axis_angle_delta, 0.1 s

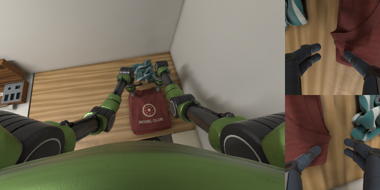R 555 -106 88, 22 11 -97, 96 14 23, 47, tips 0 -32 145, 12 31 147, -12 31 147. L 513 77 90, 25 -3 -97, -96 -17 -24, 46, tips 0 32 145, 12 -31 146, -12 -31 146. Base. Head 0 68. Camera 92 0 1025, 37 0 -93, 0 -100 0

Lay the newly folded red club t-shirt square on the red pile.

right position: 1.0 0.5 0.3; rotation: 0.59 -0.81 0.00 4.3; gripper: 4.6; thumb: 0.0 0.0 0.0; index: 0.0 0.1 0.0; middle: 0.0 0.1 0.0
left position: 1.2 -0.2 0.3; rotation: -0.31 -0.95 0.06 4.0; thumb: 0.0 0.0 0.0; index: 0.0 0.0 0.0; middle: 0.0 -0.1 0.0
head: -0.1 0.0
